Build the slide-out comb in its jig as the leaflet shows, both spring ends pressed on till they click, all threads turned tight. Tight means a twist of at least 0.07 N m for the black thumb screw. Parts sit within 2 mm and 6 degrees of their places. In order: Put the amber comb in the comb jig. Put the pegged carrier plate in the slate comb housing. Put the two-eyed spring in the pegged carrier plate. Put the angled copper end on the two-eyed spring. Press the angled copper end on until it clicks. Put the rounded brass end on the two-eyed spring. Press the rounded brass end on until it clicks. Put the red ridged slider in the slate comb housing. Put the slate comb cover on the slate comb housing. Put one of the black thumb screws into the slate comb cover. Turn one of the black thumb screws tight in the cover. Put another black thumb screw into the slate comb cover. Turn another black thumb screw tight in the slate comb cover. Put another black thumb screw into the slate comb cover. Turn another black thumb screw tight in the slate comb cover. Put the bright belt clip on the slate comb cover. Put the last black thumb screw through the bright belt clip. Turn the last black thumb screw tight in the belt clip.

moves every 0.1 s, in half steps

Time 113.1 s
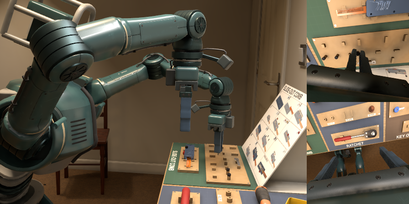C510 R519548451500600500492500400110e463507402 L556594542501600499535500594009e503528594

L470500540500390500500e473478535
L471500540500390500500e473490541
L471500542500390500500e475500543
L471500542500390502500e473502543
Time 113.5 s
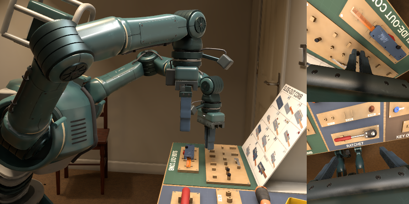C510 R519548451500600500492500400110e463507402 L550594551501600500458501591009e497525603

L471500540500390502500e473508543
L471500540500390500500e471510544
L471500542500390500500e471514544
L471500542500390500500
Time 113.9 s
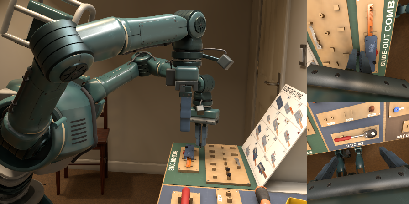C510 R519548451500600500492500400110e463507402 L544594560501600500406501534009e491527612

L471506540500390502500
L472510536500394502500
L481518526500414500500e481518526
L490522516500438500500
